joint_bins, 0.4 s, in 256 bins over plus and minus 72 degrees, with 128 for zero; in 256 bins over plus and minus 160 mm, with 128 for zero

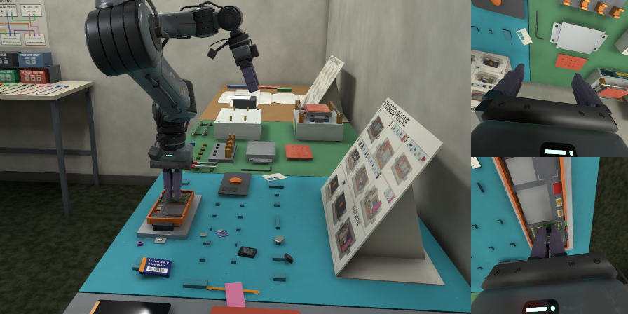R joints 13 37 -91 104 -28 -64 27, 95 -116 43, 0 0 -100, -100 1 0, 10. L joints -41 -3 3 139 -8 -79 3, 276 248 257, 34 0 -94, 0 100 0, 94. Torso joints 743. Base. Camera 313 -1079 458, -6 95 -31, 100 7 1

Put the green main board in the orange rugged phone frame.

129 127 126 126 131 129 127 0 128 128 128 128 128 128 128 255 128 128 128 128
